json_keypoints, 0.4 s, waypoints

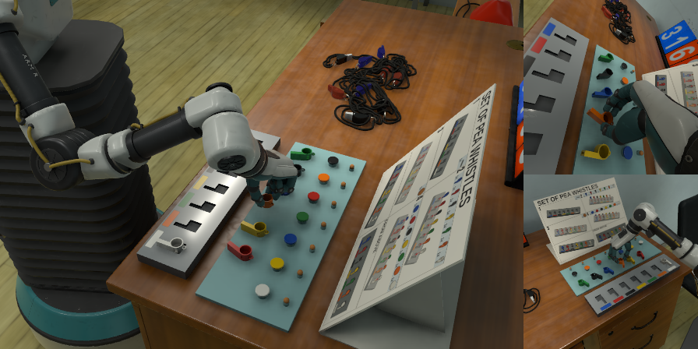R 537 -302 54, 0 0 -100, 63 78 0, 17, tips 15 32 124, 24 64 125, 6 64 125, -10 40 60, -21 40 54. Camera 570 -971 701, -5 75 -66, 100 7 0
{"arm": {"points": [536.7, -301.5, 173.9, 525.0, -316.4, 54.0, 548.4, -287.5, 53.9], "thumb": [15.4, 32.0, 124.0], "index": [24.3, 64.3, 125.1], "middle": [6.5, 63.9, 124.8], "ring": [-9.6, 40.2, 60.2], "little": [-20.9, 39.8, 54.4]}}

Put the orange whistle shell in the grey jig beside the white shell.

{"arm": {"points": [464.5, -334.9, 184.9, 458.8, -344.6, 64.9, 469.1, -325.0, 64.9], "thumb": [15.9, 38.8, 122.3], "index": [23.6, 60.2, 124.1], "middle": [6.3, 60.4, 123.8], "ring": [-9.6, 40.2, 57.6], "little": [-20.9, 40.5, 52.3]}}
